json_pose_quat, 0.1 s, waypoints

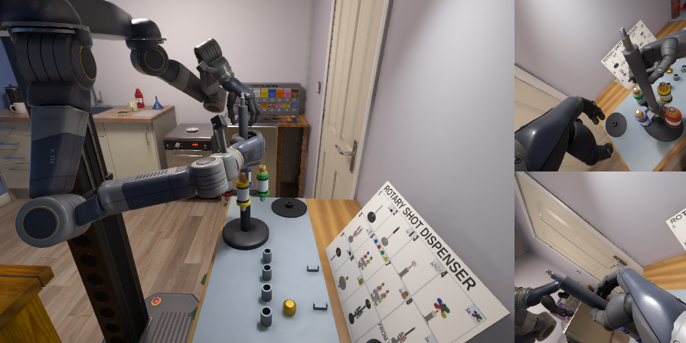R 423 -40 356, -28 96 2, 96 28 -1, 20, tips 14 30 124, 23 64 126, 6 65 125, -10 43 56, -21 39 53. L 406 106 363, 0 0 -100, -97 25 0, 44, tips 15 -17 124, 24 -76 125, 6 -76 125, -10 -40 66, -22 -39 59. Base. Camera 485 -735 565, -3 91 -42, 100 4 0
{"right": {"position": [0.423, -0.040, 0.356], "rotation": [0.574, -0.424, -0.559, -0.423], "gripper": 0.020, "thumb": [0.014, 0.030, 0.124], "index": [0.023, 0.064, 0.126], "middle": [0.006, 0.065, 0.125], "ring": [-0.010, 0.043, 0.056], "little": [-0.021, 0.039, 0.053]}, "left": {"position": [0.406, 0.106, 0.363], "rotation": [0.000, -0.612, 0.791, -0.002], "gripper": 0.044, "thumb": [0.015, -0.017, 0.124], "index": [0.024, -0.076, 0.125], "middle": [0.006, -0.076, 0.125], "ring": [-0.010, -0.040, 0.066], "little": [-0.022, -0.039, 0.059]}, "base": [0.000, 0.000, 0.000]}

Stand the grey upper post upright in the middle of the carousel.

{"right": {"rotation": [0.574, -0.423, -0.560, -0.422], "gripper": 0.005, "thumb": [0.016, 0.045, 0.120], "index": [0.022, 0.056, 0.124], "middle": [0.006, 0.058, 0.123], "ring": [-0.011, 0.042, 0.056]}, "left": {"position": [0.406, 0.105, 0.367], "thumb": [0.015, -0.019, 0.124], "little": [-0.021, -0.039, 0.058]}}
